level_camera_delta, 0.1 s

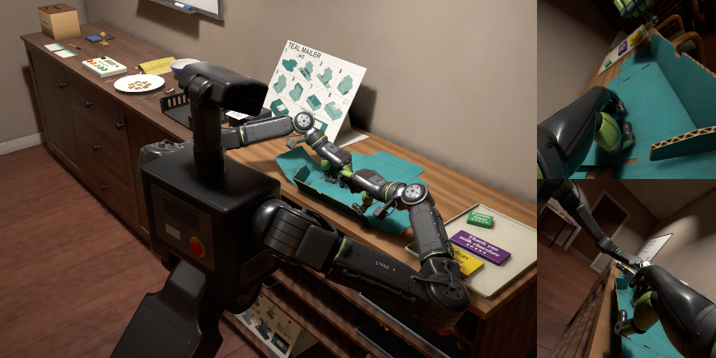R 203 791 1271, -42 76 49, -51 -65 57, 30, tips 16 15 107, 16 78 108, 6 43 75, -9 40 66, -21 39 60. L 211 876 1473, 19 97 -12, -78 22 58, 8, tips 17 -31 105, 18 -65 107, 6 -43 75, -10 -40 66, -21 -39 59. Base. Camera 878, 0 50 87, 100 1 0

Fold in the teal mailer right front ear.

R500500501500500500499t500500500i500500500m500500500l500500500 L499521498497501499503t501503502i500500500m500500500r500500500l500500500 B500500500
